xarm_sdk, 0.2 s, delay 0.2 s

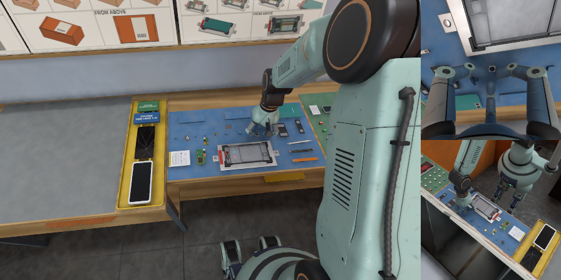R 458 -33 849, 0 0 -100, 63 78 0, 21, tips 0 -18 133, 16 9 132, -16 9 133. Base. Camera 42 203 1488, 53 -6 -85, -10 -99 0
arm.set_servo_cartesian([457.8, -32.6, 848.9, 180.0, -0.4, 140.9])
arm.set_gripper_position(123)
arm.move_thumb(0.0, -18.4, 132.6)
arm.move_index(15.8, 9.1, 132.2)
arm.move_middle(-15.9, 9.0, 132.6)
base.move(0.0, 0.0, 0.0)

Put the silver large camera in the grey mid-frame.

arm.set_servo_cartesian([458.5, -30.6, 840.5, 180.0, -0.4, 139.4])
arm.move_index(15.9, 9.2, 132.1)
arm.move_middle(-16.0, 9.0, 132.5)
base.move(0.1, 0.0, 0.0)
